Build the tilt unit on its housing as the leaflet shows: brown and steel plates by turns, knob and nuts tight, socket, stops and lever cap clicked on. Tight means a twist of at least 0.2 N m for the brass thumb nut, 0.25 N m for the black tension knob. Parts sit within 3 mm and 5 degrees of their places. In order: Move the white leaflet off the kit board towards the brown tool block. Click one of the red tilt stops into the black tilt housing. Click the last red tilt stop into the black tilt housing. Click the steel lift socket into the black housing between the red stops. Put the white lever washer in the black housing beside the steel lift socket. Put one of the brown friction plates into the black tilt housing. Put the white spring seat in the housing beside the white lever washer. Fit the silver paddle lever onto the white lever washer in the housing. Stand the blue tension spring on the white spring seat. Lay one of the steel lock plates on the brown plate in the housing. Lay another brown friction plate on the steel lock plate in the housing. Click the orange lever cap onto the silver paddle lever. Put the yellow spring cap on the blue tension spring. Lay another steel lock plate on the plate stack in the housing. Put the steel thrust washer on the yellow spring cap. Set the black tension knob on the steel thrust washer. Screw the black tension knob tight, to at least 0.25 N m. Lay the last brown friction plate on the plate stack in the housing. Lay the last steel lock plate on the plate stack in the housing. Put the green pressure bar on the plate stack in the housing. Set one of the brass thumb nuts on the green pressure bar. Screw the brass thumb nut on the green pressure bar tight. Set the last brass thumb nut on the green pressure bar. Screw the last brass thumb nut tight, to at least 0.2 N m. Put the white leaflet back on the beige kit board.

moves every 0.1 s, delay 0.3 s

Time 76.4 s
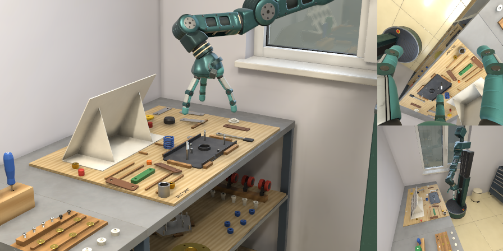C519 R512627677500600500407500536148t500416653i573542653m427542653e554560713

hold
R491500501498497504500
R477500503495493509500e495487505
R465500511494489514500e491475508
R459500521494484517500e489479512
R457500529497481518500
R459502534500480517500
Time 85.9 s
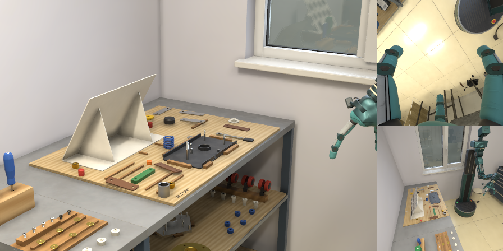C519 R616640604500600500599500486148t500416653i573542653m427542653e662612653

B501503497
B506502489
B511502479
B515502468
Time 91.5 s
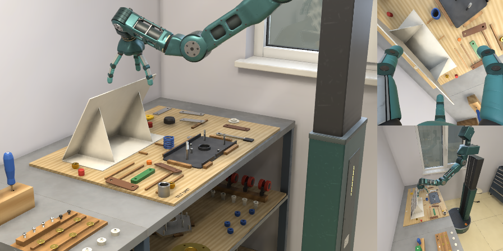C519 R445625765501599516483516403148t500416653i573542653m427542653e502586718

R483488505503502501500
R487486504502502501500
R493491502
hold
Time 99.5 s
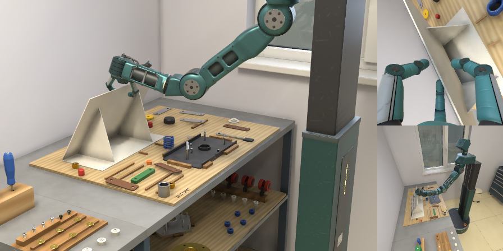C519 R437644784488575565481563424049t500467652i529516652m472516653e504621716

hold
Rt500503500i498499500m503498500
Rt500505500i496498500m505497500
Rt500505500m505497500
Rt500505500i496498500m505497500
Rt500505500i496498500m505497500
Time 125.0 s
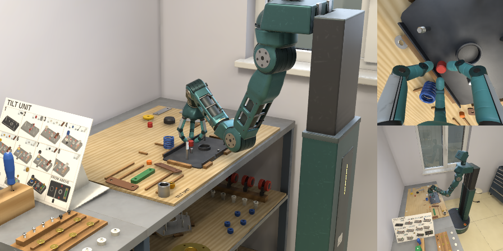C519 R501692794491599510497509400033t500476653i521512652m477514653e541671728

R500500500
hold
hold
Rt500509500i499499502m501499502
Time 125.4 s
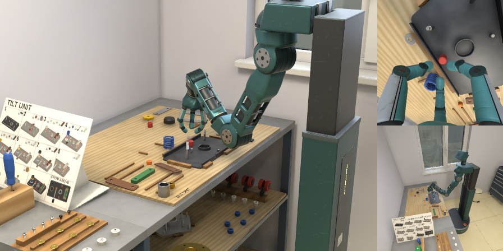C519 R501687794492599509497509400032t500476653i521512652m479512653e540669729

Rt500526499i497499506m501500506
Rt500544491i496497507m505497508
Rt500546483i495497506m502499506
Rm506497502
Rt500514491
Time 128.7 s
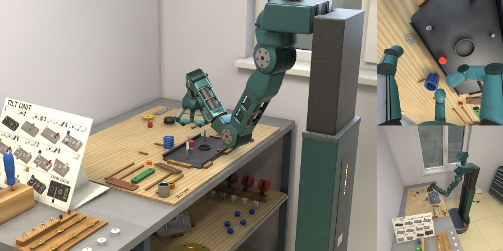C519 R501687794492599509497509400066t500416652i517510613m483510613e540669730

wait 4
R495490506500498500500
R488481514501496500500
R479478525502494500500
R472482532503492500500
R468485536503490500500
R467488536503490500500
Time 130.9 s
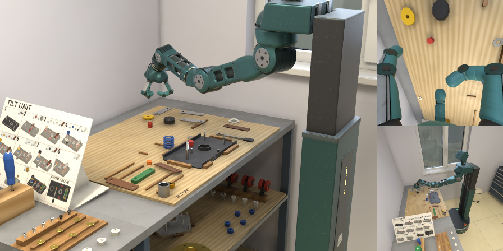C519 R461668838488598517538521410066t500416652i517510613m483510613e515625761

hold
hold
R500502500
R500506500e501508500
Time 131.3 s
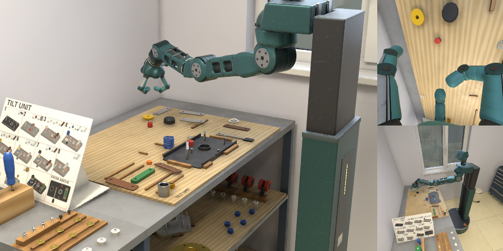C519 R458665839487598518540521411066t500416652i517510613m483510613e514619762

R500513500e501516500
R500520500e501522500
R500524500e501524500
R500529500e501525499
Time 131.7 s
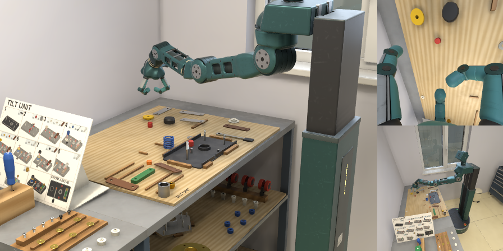C519 R458668839487598518540522411066t500416652i517510613m483510613e514622762

R500528500e501525499
R500526500e500524500
R500524500e500524500
R500523500e500524500
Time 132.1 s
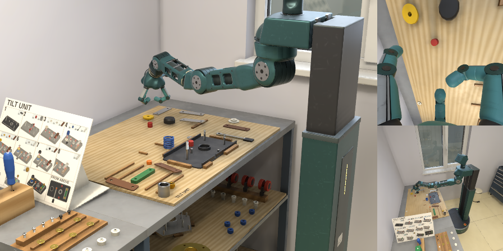C519 R458681839487598518540522411066t500416652i517510613m483510613e514633762

R500523500e500524500
R500523500e500524500
R500523500e500524500
R500522500e500524500
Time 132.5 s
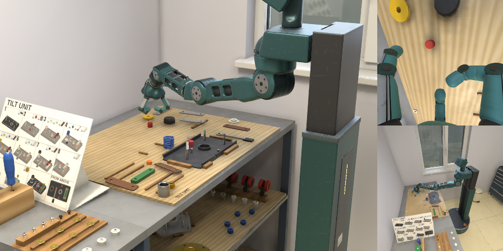C519 R458690839487598518540522411066t500416652i517510613m483510613e514643762

R500519500e500523500
R500512500e500517500
hold
R500500500
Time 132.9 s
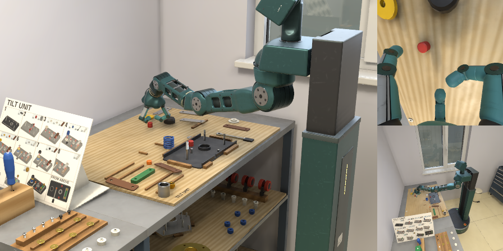C519 R458700839487598518540522411066t500416652i517510613m483510613e514652762

hold
hold
hold
R500510496
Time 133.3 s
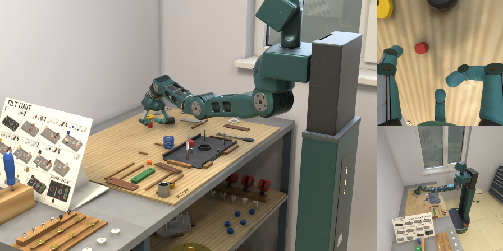C519 R458700839487598518540522411066t500416652i517510613m483510613e514654762

R501518493500500501500
R501521494
R501515498
R508508496499501499500
R515501493497501498500
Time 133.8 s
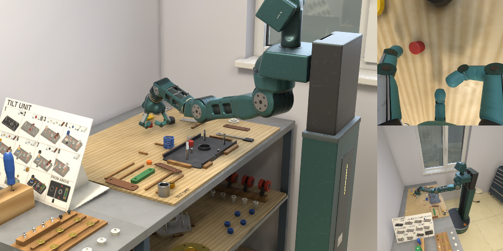C519 R459705838487597518539522411066t500416652i517510613m483510613e515660761

R520497491496502497500
R521497491496502497500t500502500
R520498491496502497500
R519497492496502497500
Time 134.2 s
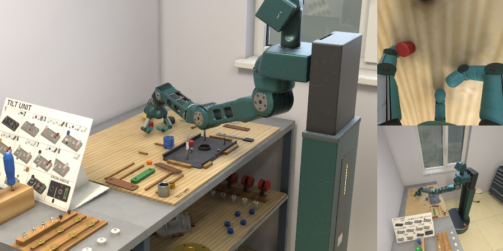C519 R463707836488598516539519410066t500415652i517510613m483510613e517665759

R512498495
hold
hold
hold
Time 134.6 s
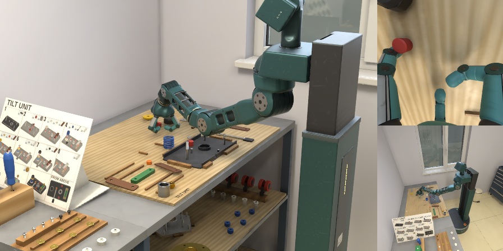C519 R471706832492599511537513408065t500417652i517510613m483510613e520670759

hold
R495501504500508501500
R491502507500516503500
R494501504500516502500
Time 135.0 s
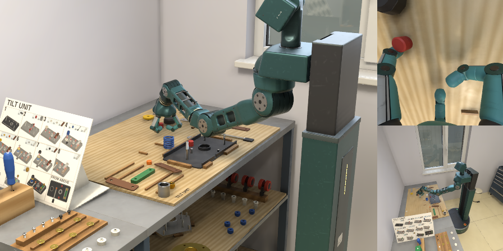C519 R471706832493599511537513408065t500417652i517510613m483510613e520670759

R500500498499512501500
R508499492497507499500
R513497487495503497500
R515497484495501496500
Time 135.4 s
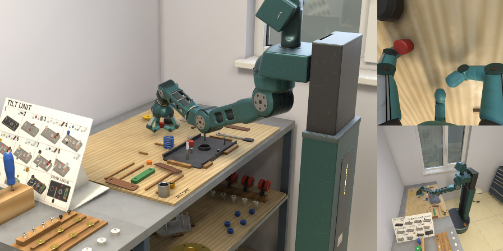C519 R469706833492599512519514403065t500416652i517510613m483510613e517666759

R514497484495501497500
R509498490
hold
hold
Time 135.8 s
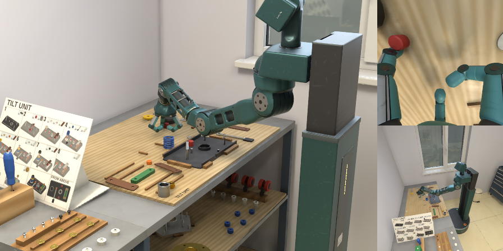C519 R475705827496600506514507401066t500416652i517510613m483510613e519670757

hold
R500490500
R500480500
R499472502
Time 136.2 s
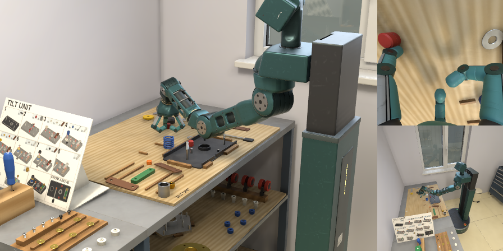C519 R476704826497600505514506401066t500416652i517510613m483510613e519671757

R499472503499500499500
R496478507497500498500
R494489510496500498500
R495504510497500498500
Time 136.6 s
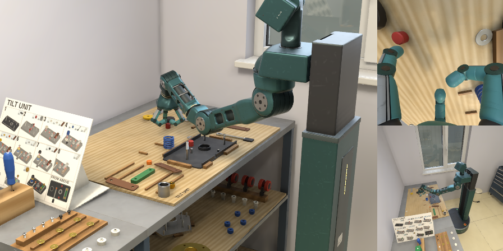C519 R476695827497600505514505401065t500417652i517510613m483510613e517665759

R497514507
R499512503
R500504501500500500500
R500500500
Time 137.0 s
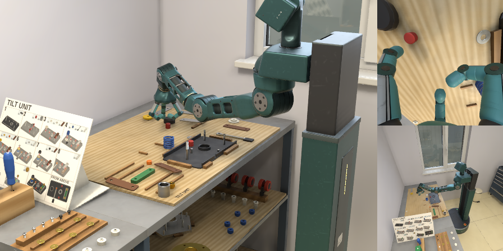C519 R474695830500600500514500401065t500417652i517510613m483510613e515656763

hold
R499501500
R498509502
R497516503
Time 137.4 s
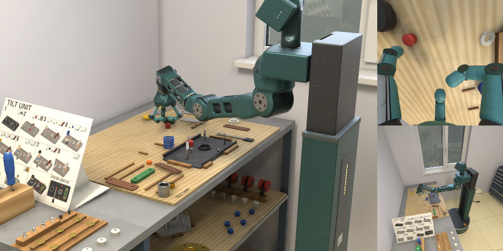C519 R474696830500600500514500401065t500417652i517510613m483510613e515656763

R499517502
R502514500500501500500
R510508498500502500500
R518503496500502500500
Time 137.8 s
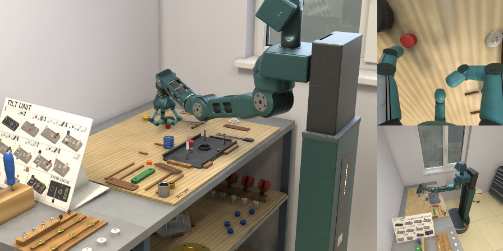C519 R473701831500600500514500401065t500417652i517510613m483510613e515656763

R522501495500503500500
R520500494500503500500
R513500496
hold
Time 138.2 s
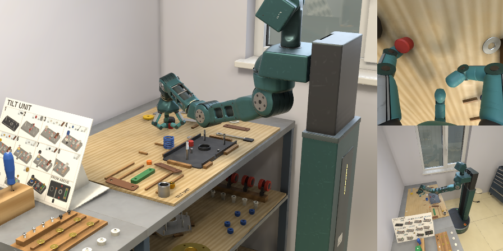C519 R479703830500600500511500401065t500417652i517510613m483510613e519664761

hold
hold
R502500506500501500500
R505500510500502500500t500501500
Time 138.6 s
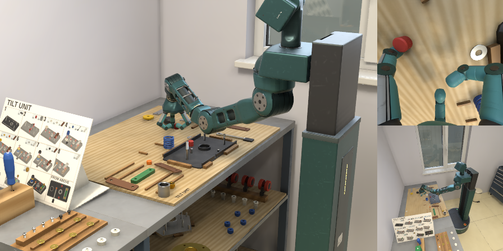C519 R482703829500600500509500400065t500417652i517510613m483510613e521667761

R508500505
R509500495
R510500487
R510500483
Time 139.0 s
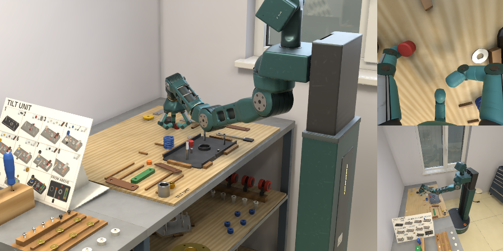C519 R484703831500600500508500400065t500418652i517510613m483510613e521666762

R510500482
R509500483
R505500489
hold
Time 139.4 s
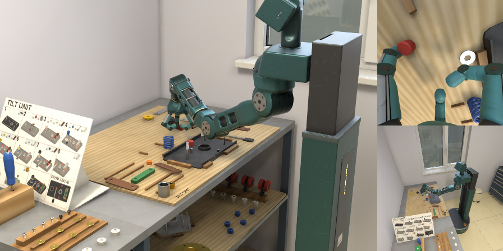C519 R489703824500600501508501400065t500418652i517510613m483510613e524674758

R500500500
hold
hold
hold
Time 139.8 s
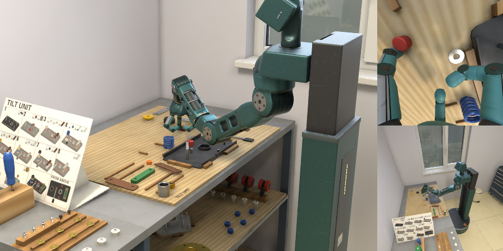C519 R490703822500600500508500400065t500418652i517510613m483510613e525677757

R500485500
R500470500
R500462500
R500466500
R500478500
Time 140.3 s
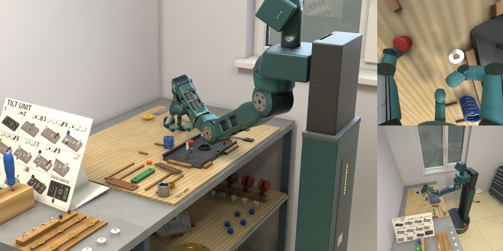C519 R490699822500600500508500400065t500418652i517510613m483510613e524674758

hold
hold
R500500500
hold
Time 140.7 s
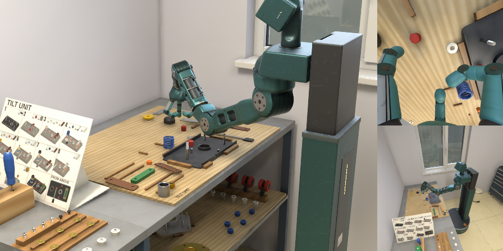C519 R490688822500600500508500400065t500418652i517510613m483510613e522669761

Ri503502511m497502511
Rt500499500i518510531m482510531
Rt500498500i541524538m459524538
Ri549528525m451528525
Ri533519509m467519509
Ri518510499m482510499
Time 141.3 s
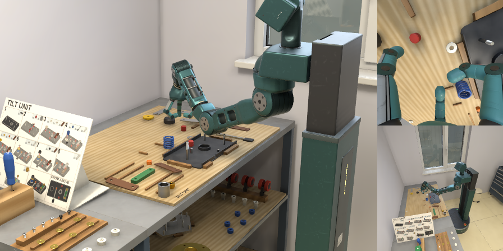C519 R490688822500600500508500400081t500417652i528516636m472516637e522669761

Ri507504499
Rt500499500
hold
Rt500503500i499499500m501500500
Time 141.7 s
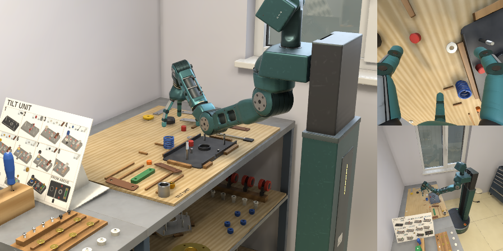C519 R490688822500600500508500400148t500416652i571541653m429541653e522669761

R501500509500502500500t500512500i494496500m506497500
R502500522500504500500t500513500i490494500m510494500
R504501532500506500500t500510500i490494500m510494500
R505502536500507500500t500506500i490494500m509495500
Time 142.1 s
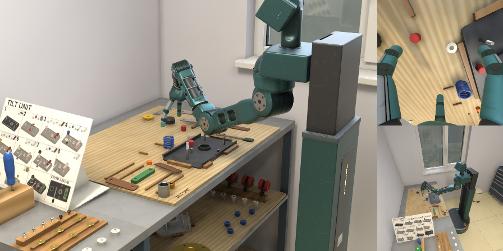C519 R490688822500600500508500400148t500418652i572542653m428541653e522668761

R505503534500507500500t500505500i490494500m509495500
R505504529501505501500t500505500i490494500m510495500
R504504519501503501500t500506500i490494500m509495500
Rt500507500i490494500m510494500
